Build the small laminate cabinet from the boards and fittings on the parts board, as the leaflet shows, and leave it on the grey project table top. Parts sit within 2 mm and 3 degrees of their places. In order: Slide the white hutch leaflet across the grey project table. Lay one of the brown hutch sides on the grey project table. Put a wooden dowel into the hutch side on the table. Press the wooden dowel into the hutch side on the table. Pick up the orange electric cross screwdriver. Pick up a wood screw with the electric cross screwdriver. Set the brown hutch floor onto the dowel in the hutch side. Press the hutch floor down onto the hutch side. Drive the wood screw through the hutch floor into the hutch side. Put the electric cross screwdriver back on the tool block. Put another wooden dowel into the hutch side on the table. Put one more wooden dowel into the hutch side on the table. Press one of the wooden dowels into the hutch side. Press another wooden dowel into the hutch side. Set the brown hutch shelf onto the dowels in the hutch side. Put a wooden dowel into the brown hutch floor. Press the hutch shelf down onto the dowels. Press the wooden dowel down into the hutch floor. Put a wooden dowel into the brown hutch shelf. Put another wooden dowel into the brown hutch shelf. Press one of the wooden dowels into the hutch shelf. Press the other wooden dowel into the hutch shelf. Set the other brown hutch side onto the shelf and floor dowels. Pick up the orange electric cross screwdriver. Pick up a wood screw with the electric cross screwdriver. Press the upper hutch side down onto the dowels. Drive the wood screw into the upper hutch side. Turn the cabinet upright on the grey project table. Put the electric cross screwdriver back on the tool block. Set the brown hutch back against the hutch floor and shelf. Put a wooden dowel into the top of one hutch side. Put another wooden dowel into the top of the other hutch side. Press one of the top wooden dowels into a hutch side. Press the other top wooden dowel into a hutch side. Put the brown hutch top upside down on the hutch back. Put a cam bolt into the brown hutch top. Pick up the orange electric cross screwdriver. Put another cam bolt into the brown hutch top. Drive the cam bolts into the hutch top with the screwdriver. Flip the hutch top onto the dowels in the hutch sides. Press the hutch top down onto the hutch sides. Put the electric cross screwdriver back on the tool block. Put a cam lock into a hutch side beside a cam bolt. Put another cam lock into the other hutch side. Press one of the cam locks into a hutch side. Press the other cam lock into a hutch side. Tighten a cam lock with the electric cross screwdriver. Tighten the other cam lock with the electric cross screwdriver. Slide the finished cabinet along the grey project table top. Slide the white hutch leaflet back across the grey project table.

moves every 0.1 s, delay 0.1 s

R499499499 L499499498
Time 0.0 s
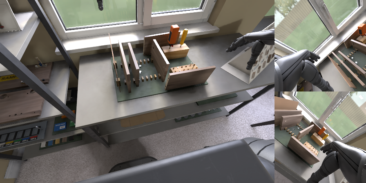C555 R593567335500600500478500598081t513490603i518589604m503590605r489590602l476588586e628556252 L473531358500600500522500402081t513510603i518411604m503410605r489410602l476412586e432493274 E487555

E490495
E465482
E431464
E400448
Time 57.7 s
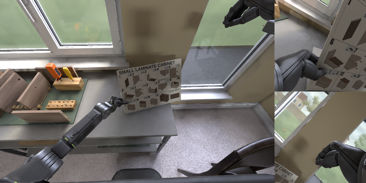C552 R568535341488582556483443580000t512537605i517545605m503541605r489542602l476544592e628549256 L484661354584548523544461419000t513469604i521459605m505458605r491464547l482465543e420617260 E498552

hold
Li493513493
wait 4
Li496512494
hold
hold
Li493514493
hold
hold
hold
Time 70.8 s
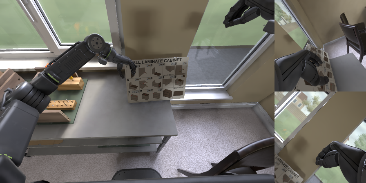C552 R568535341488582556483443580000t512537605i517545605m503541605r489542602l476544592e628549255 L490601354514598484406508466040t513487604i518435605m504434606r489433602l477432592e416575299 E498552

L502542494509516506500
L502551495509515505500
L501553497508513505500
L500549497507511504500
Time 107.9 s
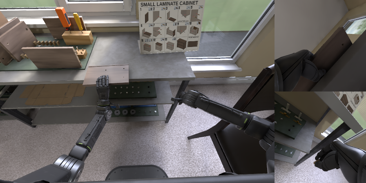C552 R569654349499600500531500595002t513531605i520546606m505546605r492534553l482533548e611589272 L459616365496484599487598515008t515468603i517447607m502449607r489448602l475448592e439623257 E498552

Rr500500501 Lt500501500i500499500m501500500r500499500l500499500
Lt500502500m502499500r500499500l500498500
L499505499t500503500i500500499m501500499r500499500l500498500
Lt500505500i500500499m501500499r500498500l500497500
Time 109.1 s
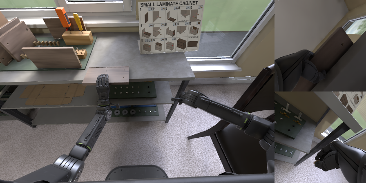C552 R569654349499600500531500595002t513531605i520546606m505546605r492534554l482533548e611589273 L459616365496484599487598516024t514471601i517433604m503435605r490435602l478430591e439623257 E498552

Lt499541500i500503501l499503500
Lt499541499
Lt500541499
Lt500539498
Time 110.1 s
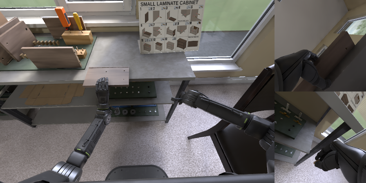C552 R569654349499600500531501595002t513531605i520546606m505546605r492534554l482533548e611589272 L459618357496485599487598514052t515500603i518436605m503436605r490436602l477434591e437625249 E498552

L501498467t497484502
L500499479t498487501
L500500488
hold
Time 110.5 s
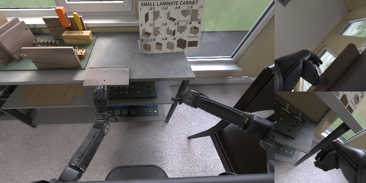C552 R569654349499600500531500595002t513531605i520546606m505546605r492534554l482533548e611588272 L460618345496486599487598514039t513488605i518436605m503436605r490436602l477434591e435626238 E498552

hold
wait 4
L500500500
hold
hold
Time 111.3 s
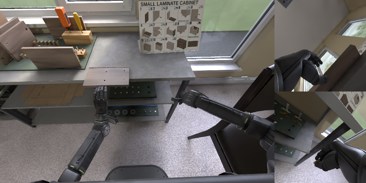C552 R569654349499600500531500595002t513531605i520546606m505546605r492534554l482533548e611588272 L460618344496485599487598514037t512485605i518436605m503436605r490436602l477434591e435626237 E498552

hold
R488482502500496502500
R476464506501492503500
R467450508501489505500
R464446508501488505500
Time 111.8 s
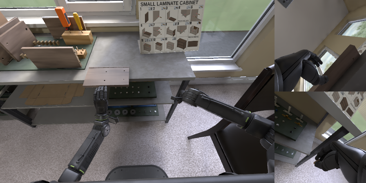C552 R566650350498600500528501596002t513531605i520546606m505546605r492534554l482533548e611587273 L460618344496485599487598514037t512485605i518436605m503436605r490436602l477434591e435626237 E498552

R463445509501488506500
R463445509501488506500
R463445509500488506500e493486521
R463445509500488505500e491485523
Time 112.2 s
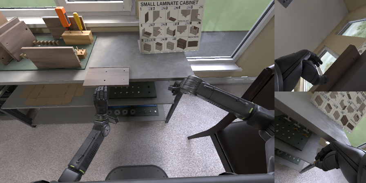C552 R554632353492600501515501599002t513531605i520546606m505546605r492534554l482533548e610584278 L460618344496485599487598514037t512485605i518436605m503436605r490436602l477434591e435626237 E498552

R464445508501488505500
R463445508501488506500e488481525
R464445508501488506500e488475526
R463445509501488506500e488468527
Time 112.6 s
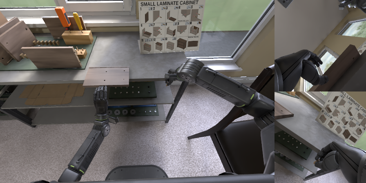C552 R542614356486599500501500600002t513531605i520546606m505546605r492534554l482533548e607579285 L460618344496485599487598514037t512485605i518436605m503436605r490436602l477434591e435626237 E498552

R462448510501488505500e485465528
R461453511501488504500e481466528
R459462512501489502500e476475527
R456473514501490500500e471478527
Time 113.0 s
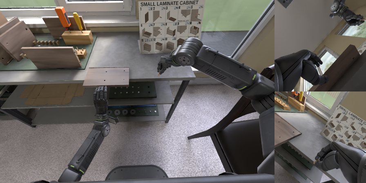C552 R529597360480598498487499599002t513531605i520546606m505546605r492534554l482533548e602568294 L460618344496485599487598514037t512485605i518436605m503436605r490436602l477434591e435626237 E498552

R452485516501491498500e462482529
R449497519502492496500e457486528
R445508521502492494500
R444516522503493492500
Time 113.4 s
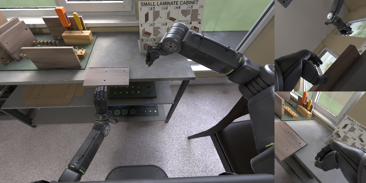C552 R514590365482598497476499597002t513531605i520546606m505546605r492534554l482533548e591561304 L460618344496485599487598514037t512485605i518436605m503436605r490436602l477434591e435626237 E498552

R442521522503493491500
R442522523504493490500
R446522521503494491500
R453521518503495492500
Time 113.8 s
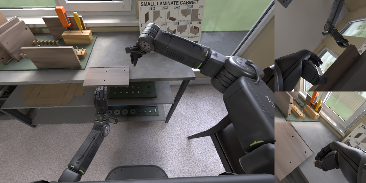C552 R496596373492600497468500595002t513531605i520546606m505546605r492534554l482533548e571561312 L460618344496485599487598514037t512485605i518436605m503436605r490436602l477434591e435626237 E498552

R466518512503496495500
R480514507502498497500
R492511503
R498509501
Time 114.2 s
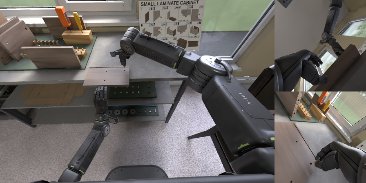C552 R483602378499600499463501593002t513531605i520546606m505546605r492534554l482533548e555561313 L460618344496485599487598514037t512485605i518436605m503436605r490436602l477434591e435626236 E498552

R500506500501500500500
hold
hold
hold
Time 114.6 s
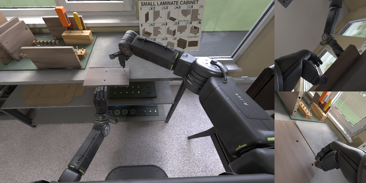C552 R482604379500600500463500593002t513531605i520546606m505546605r492534554l482533548e553563313 L460618344496485599487598514037t512485605i518436605m503436605r490436602l477434591e435626237 E498552

hold
hold
hold
R501500499
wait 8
R501502499
R501505498
R501507498
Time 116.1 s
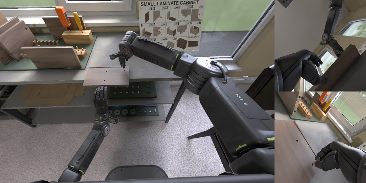C552 R483605379500600500463500593002t513531605i520546606m505546605r492534554l482533548e553563313 L460618344496485599487598514037t512485605i518436605m503436605r490436602l477434591e435626237 E498552

R501508498
R501506499
R501504500
R501503500
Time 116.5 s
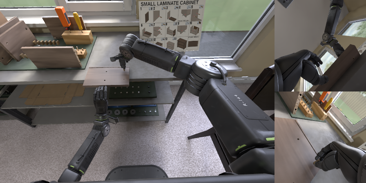C552 R483608378500600500463500593002t513531605i520546606m505546605r492534554l482533548e554564313 L460618344496485599487598514037t512485605i518436605m503436605r490436602l477434591e435626237 E498552

R501503500
R501503500
R500502500
R500502499
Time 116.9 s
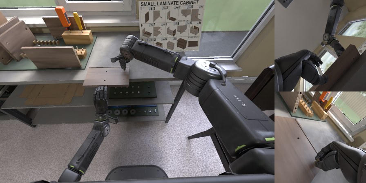C552 R483609379500600500463500593002t513531605i520546606m505546605r492534554l482533548e554565313 L460618344496485599487598514037t512485605i518436605m503436605r490436602l477434591e435626237 E498552

hold
R501501498e501498500
hold
Ri500500499
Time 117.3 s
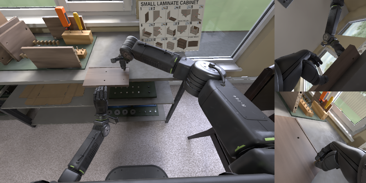C552 R483609379500600500463500593002t513531605i520545605m505546605r492534554l482533548e553565313 L460618344496485599487598514037t512485605i518436605m503436605r490436602l477434591e435626237 E498552

Rm500499500
hold
R500499499
Rt500499500i499500501m500499500
Rt500496500i500504501m500503500r500500501l500500501
Rt500494500i500507500m500507500
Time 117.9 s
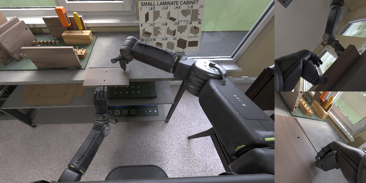C552 R483610379500600500463500593003t513531605i520547606m505546605r492534554l482533549e554565313 L460618344496485599487598514037t512485605i518436605m503436605r490436602l477434591e435626237 E498552

Rt500493500i500507500m500508500l500500501
Ri500505500
hold
hold
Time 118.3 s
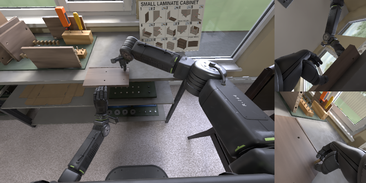C552 R483610379500600500463500593018t513524605i520554605m505554605r492534555l482533550e554565313 L460618344496485599487598514037t512485605i518436605m503436605r490436602l477434591e435626237 E498552

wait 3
R501491499
R501483499
R500478499
R500479499
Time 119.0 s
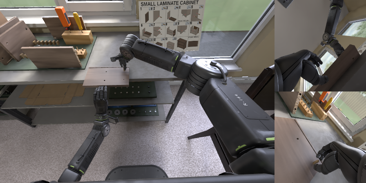C552 R483607379500600500463500593018t513524605i520554605m505555605r492534555l482533550e554564313 L460618344496485599487598514037t512485605i518436605m503436605r490436602l477434591e435626237 E498552

R500484499
R501488499
R501493499
R501496499
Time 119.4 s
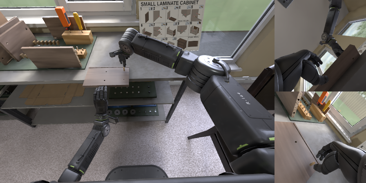C552 R483602379500600500463500593018t513524605i520554605m505555605r492534555l482533550e554561313 L460618344496485599487598514037t512485605i518436605m503436605r490436602l477434591e435626237 E498552

R500498499
hold
hold
Rt504502500i500504500m500501500
Rt523511498i502522500m500510503r499499506l501500501
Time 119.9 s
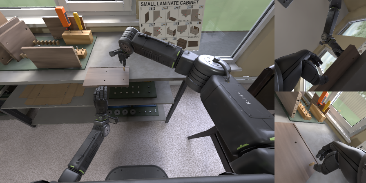C552 R483601379500600500463500593018t513524605i520555605m505555605r492534555l482533550e554561314 L460618344496485599487598514037t512485605i518436605m503436605r490436602l477434591e435626237 E498552

Rt538527487i502542494m500538502r498506528l500498512
Rt537541474i502553481m499554494r494541545l494517534
Rt517547464i500539480m498556480r494578526l485554531
Rt497539468i500521485r494576499l482566509
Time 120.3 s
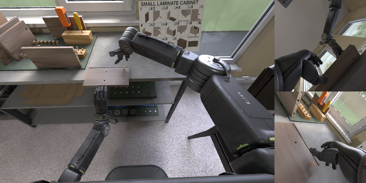C552 R483601379500600500463500593034t556556587i523605595m505601605r488556597l481539577e554561314 L460618344496485599487598514037t512485605i518436605m503436605r490436602l477434591e435626237 E498552

Rt489523481i500508493r500544484l489549489
Rt494508493i499500500m500503497l497519489
Rt498495504i494481515m499481512r501496502l500504497
Rt496483511i491454523m499442514r502463514l503483510
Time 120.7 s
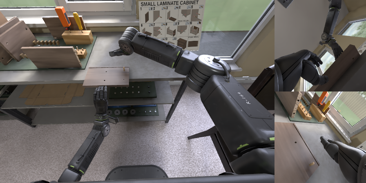C552 R483601379500600500463500593022t550586562i522616587m504624591r486617587l465599576e554561314 L460618344496485599487598514037t512485605i518436605m503436605r490436602l477434591e435626237 E498552

Rt487471511i494434516m501419486r504427498l509452509
Rt477464503i498444505m502438461r505429467l514438483
Rt476469495m502472464r505459459l511455467
Rt483479494r502489474l508483468
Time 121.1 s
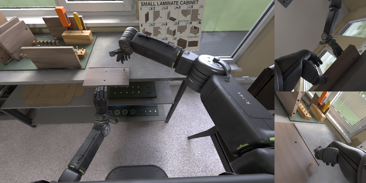C552 R483601379500600500463500593000t531553573i514548607m504539574r491537574l476539574e554561314 L460618344496485599487598514037t512485605i518436605m503436605r490436602l477434591e435626237 E498552

Rm501498494
Rt496496499i500497499m500500496r500500495l501500495
R501500499503500501500t498498499m500500497
R502502500508500503500
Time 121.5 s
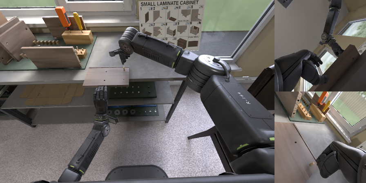C552 R483601379500600500463500593000t519538568i514541605m505537563r492534557l481532551e554561314 L460618344496485599487598514037t512485605i518436605m503436605r490436602l477434591e435626237 E498552

R503503500512500505500r500500499l500500499
R504504499513500505500
R503503499511500505500
R502503498508500504500
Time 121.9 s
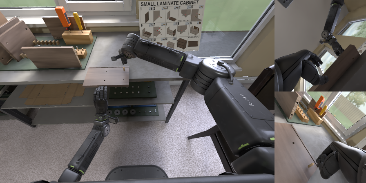C552 R483602379495599513463487592000t518537567i514540605m505537563r492534556l481532550e558563313 L460618344496485599487598514037t512485605i518436605m503436605r490436602l477434591e435626237 E498552

R501502499505500503500
hold
hold
R501499499501500500500
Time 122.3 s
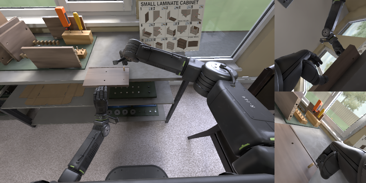C552 R484603379492598518464480591000t518537567i514540605m505537563r492534556l481532550e561566312 L460618344496485599487598514037t512485605i518436605m503436605r490436602l477434591e435626237 E498552

hold
hold
hold
R500503499
R499506498e498501500
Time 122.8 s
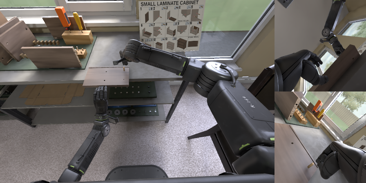C552 R484603379492598519464480591000t518537567i514540605m505537563r492534556l481532550e562566312 L460618344496485599487598514037t512485605i518436605m503436605r490436602l477434591e435626237 E498552

R499509498e498501500
R499510499
R500511499
R500511499
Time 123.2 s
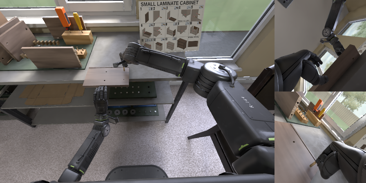C552 R483606379492598519464480591000t518537567i514540605m505537563r492534556l481532550e561566312 L460618344496485599487598514037t512485605i518436605m503436605r490436602l477434591e435626237 E498552

R500511499i500499500
R500512499i500499500
R501515499
R501516499i500501500 L500500500
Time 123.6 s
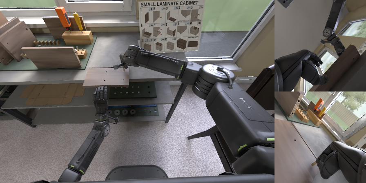C552 R483609380492598519464479591000t518537567i515539604m505537562r492534556l481532550e561568312 L460618344496485599487598514037t512485605i518436605m503436605r490436602l477434591e435626237 E498552

R501515499
hold
R501512499499500499500i500501500
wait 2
R501499499
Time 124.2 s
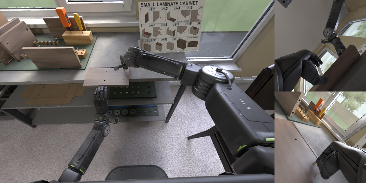C552 R483610380492598520464479591000t518537567i515539604m505537562r492534556l481532550e561569313 L460618345496485599487598514037t512485605i518436605m503436605r490436602l477434591e435626238 E498552

R501487499
R500481499
R500478498
R500483498i500501500
